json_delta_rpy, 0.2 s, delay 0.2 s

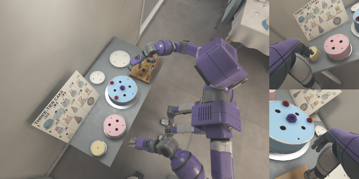R 519 -223 867, 1 -1 -100, 89 45 0, 60, tips 15 9 125, 24 84 126, 7 84 126, -10 40 66. L 371 341 982, 0 0 -100, -100 0 0, 96, tips 15 12 123, 21 -106 124, 4 -106 125, -13 -107 122. Base. Camera 464 466 1901, 1 -44 -90, -98 -20 8

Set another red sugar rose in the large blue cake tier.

{"right": {"position": {"x": -27.9, "y": -28.3, "z": -17.3}, "rotation": {"roll": -0.4, "pitch": 0.2, "yaw": 6.0}}}
